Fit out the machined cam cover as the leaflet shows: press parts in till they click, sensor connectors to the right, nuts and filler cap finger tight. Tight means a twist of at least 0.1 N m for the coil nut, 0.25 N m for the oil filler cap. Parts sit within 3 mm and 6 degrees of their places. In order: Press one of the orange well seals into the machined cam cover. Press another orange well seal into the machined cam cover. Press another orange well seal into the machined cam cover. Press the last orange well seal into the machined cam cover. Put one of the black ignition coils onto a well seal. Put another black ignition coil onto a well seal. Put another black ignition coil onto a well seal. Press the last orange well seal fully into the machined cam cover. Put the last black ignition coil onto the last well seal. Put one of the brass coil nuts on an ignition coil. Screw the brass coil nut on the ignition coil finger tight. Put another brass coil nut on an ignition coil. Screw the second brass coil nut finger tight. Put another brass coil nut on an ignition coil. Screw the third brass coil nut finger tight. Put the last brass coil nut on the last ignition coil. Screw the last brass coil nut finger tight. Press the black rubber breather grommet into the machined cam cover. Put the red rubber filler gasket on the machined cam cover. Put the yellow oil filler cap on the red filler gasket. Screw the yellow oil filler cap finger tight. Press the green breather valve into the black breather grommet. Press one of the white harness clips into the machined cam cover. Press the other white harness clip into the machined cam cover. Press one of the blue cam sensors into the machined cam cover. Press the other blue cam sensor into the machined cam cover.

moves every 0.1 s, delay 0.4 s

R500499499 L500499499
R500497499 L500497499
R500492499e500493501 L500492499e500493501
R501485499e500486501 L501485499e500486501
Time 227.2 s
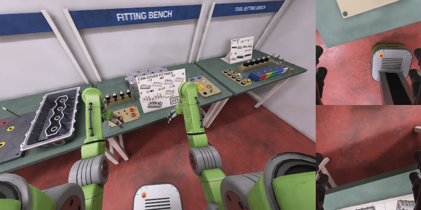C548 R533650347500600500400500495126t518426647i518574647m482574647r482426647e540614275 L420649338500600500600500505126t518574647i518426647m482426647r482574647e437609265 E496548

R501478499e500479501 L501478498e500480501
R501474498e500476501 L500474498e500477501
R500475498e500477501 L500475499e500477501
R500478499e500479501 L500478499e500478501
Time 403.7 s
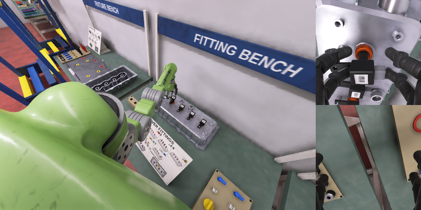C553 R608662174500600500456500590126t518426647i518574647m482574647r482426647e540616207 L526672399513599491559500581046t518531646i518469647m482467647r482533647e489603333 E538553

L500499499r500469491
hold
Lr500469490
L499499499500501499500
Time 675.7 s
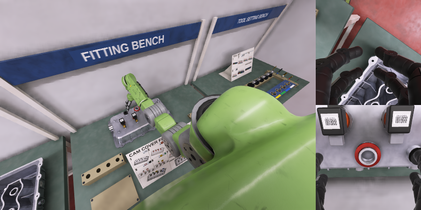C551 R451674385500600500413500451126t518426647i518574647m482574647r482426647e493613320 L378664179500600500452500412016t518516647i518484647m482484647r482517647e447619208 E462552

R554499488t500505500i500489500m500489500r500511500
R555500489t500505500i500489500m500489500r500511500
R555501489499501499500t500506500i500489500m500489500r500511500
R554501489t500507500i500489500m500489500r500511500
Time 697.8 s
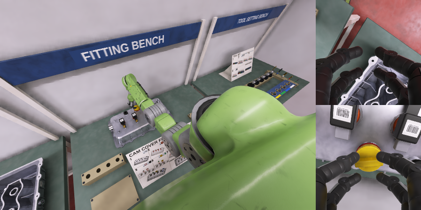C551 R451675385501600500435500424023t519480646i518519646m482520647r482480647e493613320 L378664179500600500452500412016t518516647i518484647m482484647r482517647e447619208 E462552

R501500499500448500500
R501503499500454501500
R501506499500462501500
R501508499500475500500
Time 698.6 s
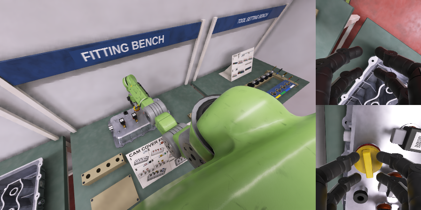C551 R451677385500600500568500427023t519480646i518519646m482520647r482480647e493608320 L378664179500600500452500412016t518516647i518484647m482484647r482517647e447619209 E462552

Rt500506500i500494500m500494500r500506500
Rt500504500i500495500r500502500
Rt500506497i500493497m500492497r500509496
Rt500513493i500482491m500481490r500520490
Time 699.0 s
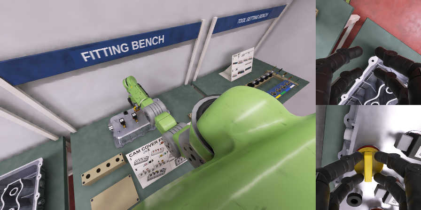C551 R451679385500600500574500433015t519485647i518516647m482515647r482485647e493609320 L378664179500600500452500412016t518516647i518484647m482484647r482517647e447619208 E462552

R501500499500504500500t500516492i500479489m500478488r500523488
R501499499501522500500t500514493i500482491m500482490r500520490
R501499499501541500500t500515493i500481491m500480490r500521490
R501499499500549500500t500516492i500480490m500479489r500522489
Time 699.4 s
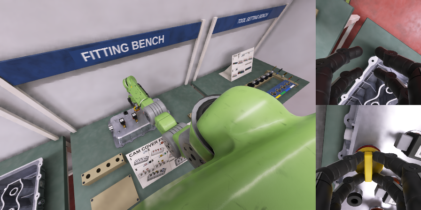C551 R451679385500600500574500432008t519488647i518512647m482511647r482488647e493609320 L378664179500600500452500412016t518516647i518484647m482484647r482517647e447619208 E462552

R501499500500551500500t500517492i500478489m500477488r500524488
R501499500500552500500e499501502
R501498500500552500500m500476488
R501499500500552500500
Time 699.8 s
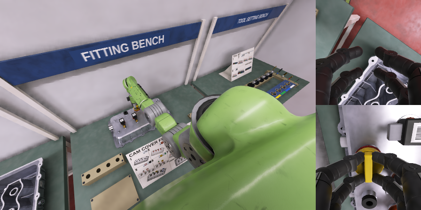C551 R451679385500600501540500408007t519489646i518511646m482511646r482489646e493610320 L378664179500600500452500412016t518516647i518484647m482484647r482517647e447619208 E462552

R501499500500551500500
R501499500500551500500
R501499500501551500500
R501499500501551500500t500516492m500477489r500522489
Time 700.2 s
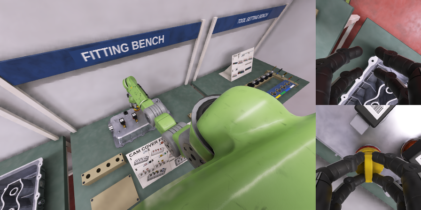C551 R451679385501600500463500407006t519489646i518511646m482511646r482489646e493612320 L378664179500600500452500412016t518516647i518484647m482484647r482517647e447619209 E462552

R501499500500551500500
R501499500500551501500
R501499500500552500500
R501499500500552500500
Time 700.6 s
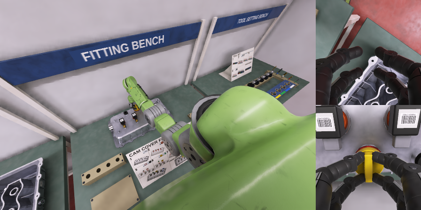C551 R451679385501600500408501460006t519489646i518511646m482511646r482489646e493615320 L378664179500600500452500412016t518516647i518484647m482484647r482517647e447619209 E462552

R501499500500547500500
R502499500500529500500
R502499500500510500500
hold
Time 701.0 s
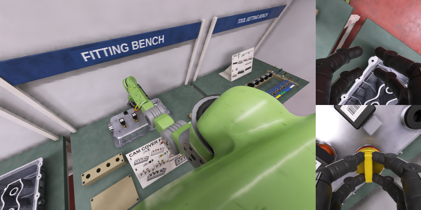C551 R451679385501600499407501537006t519489646i518511646m482511646r482489646e493617320 L378664179500600500452500412016t518516647i518484647m482484647r482517647e447619209 E462552

hold
Rt500508496i500489495m500488495r500512495
Rt500499500i500499500m500499500r500501500
Ri500501500m500501500r500499500
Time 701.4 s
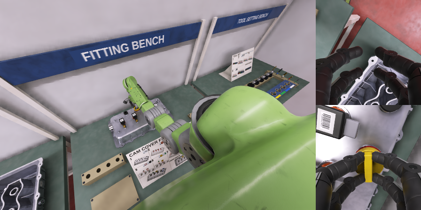C551 R451679385500600499426501568008t519488647i518512646m482512647r482488647e493618321 L378664179500600500452500412016t518516647i518484647m482484647r482517647e447619209 E462552

R502499500t500499500i500501500m500501500r500499500
R502499500500500500500t500499500i500502500m500502500r500499500
Rt500498500i500502500m500502500r500498500
Rt500493500i500507500m500506500r500493500
Ri500505500r500494500
Rt500496500i500504500
Rm500502500
R501497499500498500500
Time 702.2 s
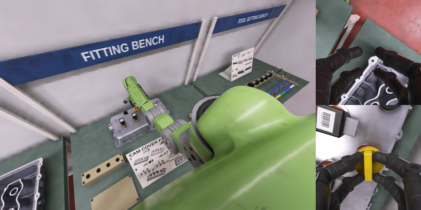C551 R451679385500600499426501568013t519486647i518514647m482514647r482486647e493618321 L378664179500600500452500412016t518516647i518484647m482484647r482517647e447619208 E462552

R501493499500494500500
R501491499500485500500
R501491499500474501500
R500493499500462501500
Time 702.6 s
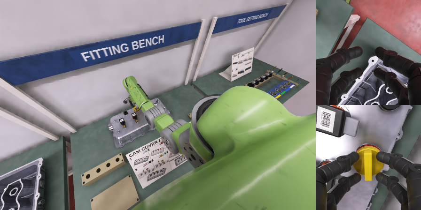C551 R451679385501600499426501568024t519480647i518519647m482519647r482480647e493618321 L378664179500600500452500412016t518516647i518484647m482484647r482517647e447619208 E462552

R500496499500453500500
R501498499500448500500e499491500
R501499499500447500500
R501499500501447500500
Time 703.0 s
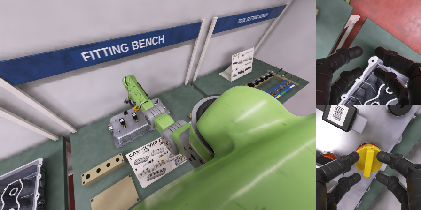C551 R451676385500600499413500549024t519480647i518520647m482520647r482480647e493617320 L378664179500600500452500412016t518516647i518484647m482484647r482517647e447619208 E462552

R501499499500447500500
R501500499500447500500
R501499499500447500500
R501499499500447500500
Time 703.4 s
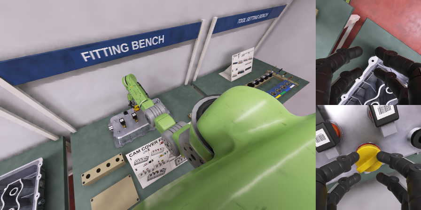C551 R451675385500600500403500475024t519480647i518520647m482520647r482480647e493614320 L378664179500600500452500412016t518516647i518484647m482484647r482517647e447619208 E462552

R501499499501447500500e500490500
R501499499501447500500
R501499499500447500500
R501501499500451500500
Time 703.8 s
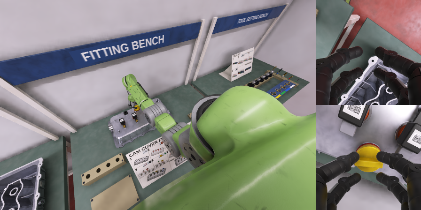C551 R451675385500600500451500413024t519480647i518520647m482520647r482480647e493612320 L378664179500600500452500412016t518516647i518484647m482484647r482517647e447619208 E462552

R501505500500457500500
R501508500500468500500
R501508499500481500500
R501507499500491500500t500506500i500495500m500494500r500506500
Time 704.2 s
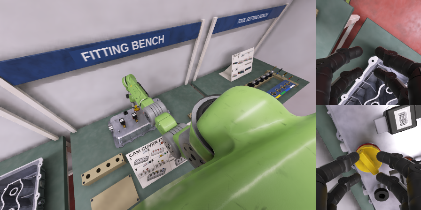C551 R451675385500600500530500405024t519480647i518520647m482520647r482480647e493608320 L378664179500600500452500412016t518516647i518484647m482484647r482517647e447619209 E462552

hold
Rt500506500i500495500m500494500r500506500
Rt500506500i500495500m500494500r500506500
Ri500495500r500505500
